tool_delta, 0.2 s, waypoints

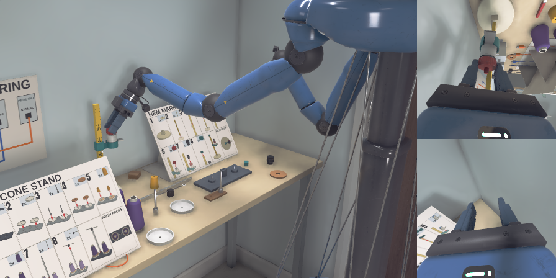R 265 484 2029, -16 57 81, 98 0 20, 52. L -354 572 1598, -53 79 -30, 49 -1 -87, 38. Base. Camera 822, 0 36 93, 100 -1 0

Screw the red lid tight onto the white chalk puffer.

R500500499500500500500 L500500500525500535490 B500500500
